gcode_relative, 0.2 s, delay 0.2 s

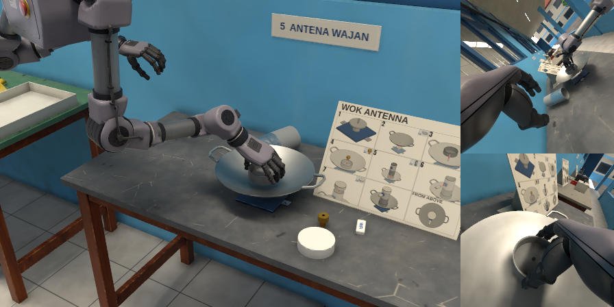R 419 -318 881, 27 17 -95, 50 -87 -1, 91, tips 14 -3 125, 26 103 125, 5 103 125, -15 97 122, -38 95 107. L 356 172 1069, 39 -38 -84, -27 82 -50, 49, tips 15 -15 124, 23 -79 125, 5 -79 125, -14 -79 122, -35 -80 109. Base. Camera -457 -1244 1642, 55 68 -49, 77 -64 -2

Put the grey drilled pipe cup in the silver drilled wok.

T1 G91 G1 X0.8 Y-0.5 Z-3.5 A0.0 B0.0 C0.0 S76.0
T2 G91 G1 X0.0 Y0.0 Z0.0 A0.0 B0.0 C0.0 S50.2
